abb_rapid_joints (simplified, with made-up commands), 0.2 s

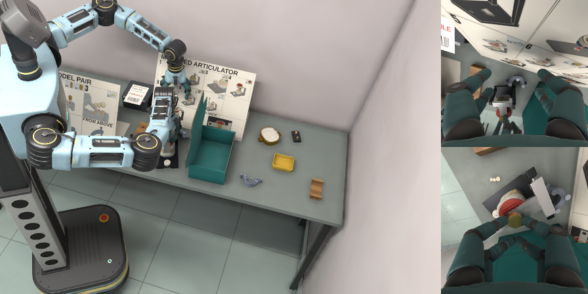R joints 78 11 -95 83 75 -83 27, 473 6 939, 7 -4 -100, 69 72 2, 18, tips 18 -17 131, 19 18 130, -19 7 127, -19 -5 127. L joints 97 38 -110 85 -83 74 34, 535 192 991, 1 -1 -100, 98 -20 1, 72, tips 19 44 131, 19 -45 131, -19 -45 131, -19 44 131. Torso joints 780. Base. Camera 264 -1050 2193, 24 59 -77, 96 -28 8
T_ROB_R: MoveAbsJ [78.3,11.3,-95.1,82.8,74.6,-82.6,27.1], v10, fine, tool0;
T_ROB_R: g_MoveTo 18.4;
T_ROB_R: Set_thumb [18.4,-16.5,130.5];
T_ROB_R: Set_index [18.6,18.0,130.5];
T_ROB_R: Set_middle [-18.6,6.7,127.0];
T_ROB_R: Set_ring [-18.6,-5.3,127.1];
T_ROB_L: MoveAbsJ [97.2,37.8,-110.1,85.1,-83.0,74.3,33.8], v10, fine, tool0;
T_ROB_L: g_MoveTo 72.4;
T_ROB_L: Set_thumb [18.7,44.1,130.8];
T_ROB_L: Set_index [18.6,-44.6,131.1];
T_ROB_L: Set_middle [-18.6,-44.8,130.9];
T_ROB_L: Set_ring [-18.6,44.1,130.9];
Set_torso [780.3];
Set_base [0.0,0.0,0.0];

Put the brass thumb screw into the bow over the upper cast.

T_ROB_R: MoveAbsJ [76.4,10.8,-92.8,82.4,74.0,-86.7,62.2], v50, fine, tool0;
T_ROB_R: g_MoveTo 3.8;
T_ROB_R: Set_thumb [18.5,-3.5,125.3];
T_ROB_R: Set_index [18.6,-1.5,122.6];
T_ROB_R: Set_middle [-18.6,-0.3,123.8];
T_ROB_R: Set_ring [-18.6,1.2,124.2];
T_ROB_L: MoveAbsJ [97.2,37.8,-110.1,85.1,-82.9,74.3,33.8], v10, fine, tool0;
T_ROB_L: g_MoveTo 71.8;
T_ROB_L: Set_thumb [18.7,43.8,130.9];
T_ROB_L: Set_index [18.6,-44.2,131.2];
T_ROB_L: Set_middle [-18.6,-44.4,131.0];
T_ROB_L: Set_ring [-18.6,43.7,131.0];
Set_base [0.1,-0.2,0.0];
